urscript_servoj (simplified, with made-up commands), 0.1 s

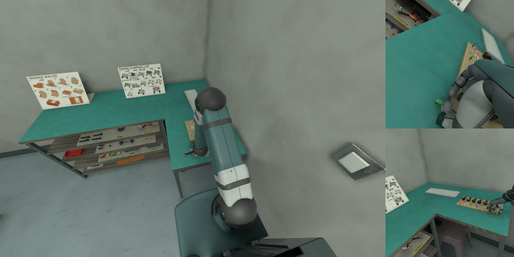R joints -2 47 132 -39 9, 495 39 16, 4 10 -99, 100 -8 3, 4, tips 18 33 106, 18 60 107, 6 44 74. Torso joints 707. Base. Head -14 49. Camera 16 154 836, 64 -16 -75, -25 -97 0
servoj([-0.0421, 0.8261, 2.3107, -0.6749, 0.1587])
rq_move(244)
set_thumb([0.018, 0.033, 0.106])
set_index([0.018, 0.060, 0.107])
set_middle([0.006, 0.044, 0.074])
set_torso([0.707])
set_base([0.000, 0.000, 0.0000])
set_head([-0.2513, 0.8551])

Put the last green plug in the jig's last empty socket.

servoj([-0.0458, 0.8863, 2.2840, -0.7115, 0.2062])
rq_move(241)
set_thumb([0.018, 0.032, 0.106])
set_index([0.018, 0.062, 0.108])
set_base([0.000, 0.000, 0.0004])
